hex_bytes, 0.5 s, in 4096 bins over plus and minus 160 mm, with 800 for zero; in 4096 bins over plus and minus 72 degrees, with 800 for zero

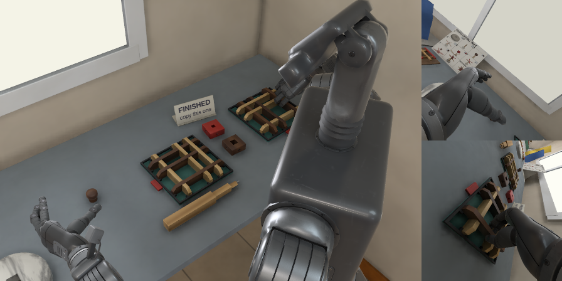R 285 1022 1277, -26 89 38, -75 6 -66, 7, tips 15 38 125, 21 60 125, 3 59 124, -10 40 66, -21 39 60. L -292 779 601, -2 22 97, 99 13 -1, 96, tips 15 12 123, 21 -106 124, 4 -106 125, -13 -107 122, -28 -104 102. Base. Camera 1057, 1 69 72, 100 -2 0

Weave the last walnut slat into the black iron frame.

819807823800800800FFF7FC77582E7FE8208037F882280E800800800800800800800800800800800800000800800800800800800800800800800800800800800800800800800
